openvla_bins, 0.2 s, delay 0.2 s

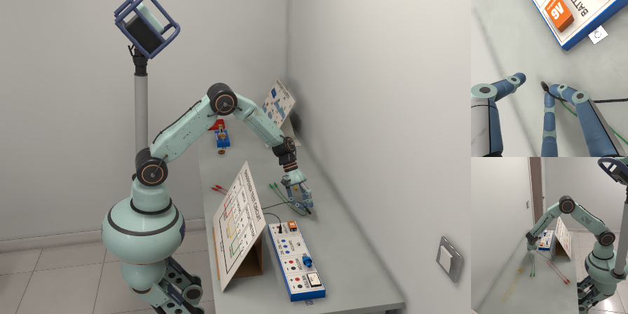R 279 196 1725, 32 94 -6, -38 19 91, 29, tips 0 -51 147, 7 4 147, -7 4 147. Base. Camera 1054, -4 -88 -47

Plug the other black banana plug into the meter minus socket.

128 127 128 126 130 127 51 128 128 128 128 128 128 128 128 128 128 128 128
